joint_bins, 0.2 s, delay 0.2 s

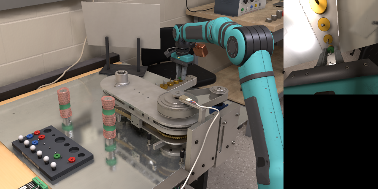R joints 89 30 76 0 74 65, 74 -882 77, 0 0 -100, 43 -90 0, 23. Base. Camera 638 534 730, -22 -87 -45, -97 25 0

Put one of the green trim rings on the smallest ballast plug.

128 128 128 128 128 128 87 128 128 128
